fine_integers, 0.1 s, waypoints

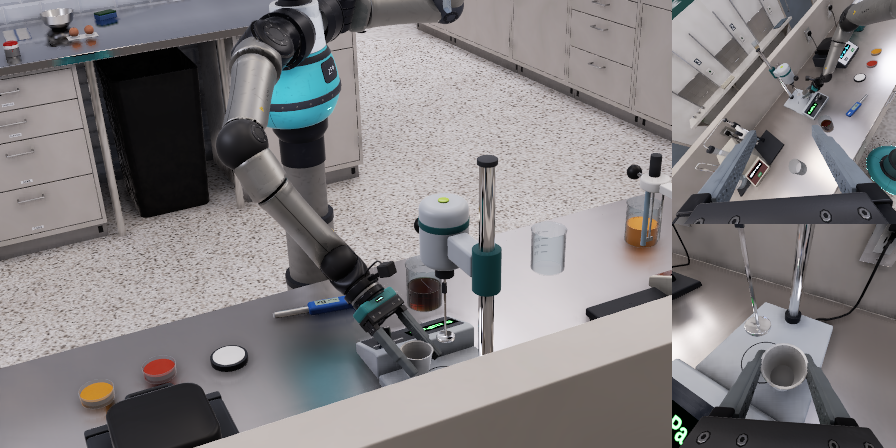R 431 -491 71, 76 -28 -59, -37 -93 -2, 53. L 367 65 568, 27 -78 -56, -91 -2 -42, 80. Camera 829 -1704 980, -36 82 -45, 92 38 -7
43140,-49080,7099,26230,-5142,13435,5299,36675,6478,56834,16020,-19469,12542,8000

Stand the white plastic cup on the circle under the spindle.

45593,-48212,5903,26270,-5091,13482,5175,36718,6466,56836,16017,-19465,12542,8000
